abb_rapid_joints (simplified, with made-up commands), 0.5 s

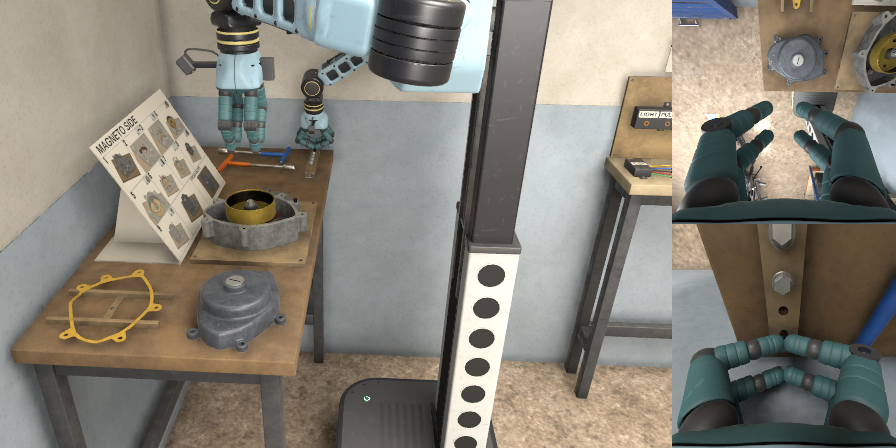R joints -7 62 -21 73 54 -56 0, 323 -570 853, 0 -19 -98, 100 0 0, 0, tips 19 -7 108, 19 8 108, -19 6 108, -19 -6 108. L joints 129 87 -121 132 -83 95 -45, 345 317 1207, 0 0 -100, 0 -100 0, 23, tips 18 20 131, 19 -19 131, -19 -20 131, -19 20 131. Torso joints 898. Base. Camera 157 1164 1520, 5 -88 -47, -100 -6 0
T_ROB_R: MoveAbsJ [-7.2,61.7,-20.7,72.8,54.3,-56.3,0.4], v10, fine, tool0;
T_ROB_R: g_MoveTo 0.0;
T_ROB_R: Set_thumb [18.5,-7.0,108.4];
T_ROB_R: Set_index [18.6,7.6,108.3];
T_ROB_R: Set_middle [-18.6,6.1,108.5];
T_ROB_R: Set_ring [-18.6,-6.5,108.1];
T_ROB_L: MoveAbsJ [129.0,87.2,-120.8,131.8,-83.0,95.0,-45.4], v10, fine, tool0;
T_ROB_L: g_MoveTo 22.9;
T_ROB_L: Set_thumb [18.2,19.9,130.6];
T_ROB_L: Set_index [18.6,-19.2,130.6];
T_ROB_L: Set_middle [-18.6,-19.8,131.2];
T_ROB_L: Set_ring [-18.6,19.6,130.7];
Set_torso [897.8];
Set_base [0.0,0.0,0.0];

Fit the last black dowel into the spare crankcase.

T_ROB_R: MoveAbsJ [-11.6,66.8,-18.6,80.6,56.0,-57.7,3.3], v80, fine, tool0;
T_ROB_R: Set_thumb [18.5,-6.0,108.5];
T_ROB_R: Set_index [18.6,5.6,107.5];
T_ROB_R: Set_middle [-18.6,4.0,106.7];
T_ROB_R: Set_ring [-18.6,-5.5,107.1];
T_ROB_L: MoveAbsJ [129.1,87.3,-120.8,131.8,-83.0,95.1,-45.4], v10, fine, tool0;
T_ROB_L: g_MoveTo 23.4;
T_ROB_L: Set_thumb [18.2,19.3,130.6];
T_ROB_L: Set_index [18.6,-19.7,130.6];
T_ROB_L: Set_middle [-18.6,-20.0,130.9];
T_ROB_L: Set_ring [-18.6,20.3,130.9];
